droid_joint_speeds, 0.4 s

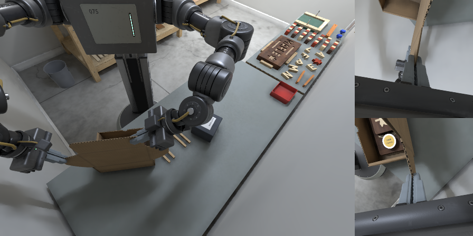R joints 111 10 -126 58 -58 46 -127, 670 -147 1065, -2 27 -96, 100 5 -1, 2. L joints 99 31 -92 71 -48 42 64, 659 102 1152, 4 -82 -57, 100 5 -1, 2. Torso joints 761. Base. Camera 871 190 1594, -53 9 -84, 10 99 4

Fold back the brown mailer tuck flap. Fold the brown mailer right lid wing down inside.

[0.01, 0.00, 0.00, 0.00, 0.00, 0.00, 0.00, 1.00, 0.00, 0.21, -0.01, 0.49, 0.28, -0.44, -0.05, 1.00, -0.003, 0.000, 0.000, 0.000]
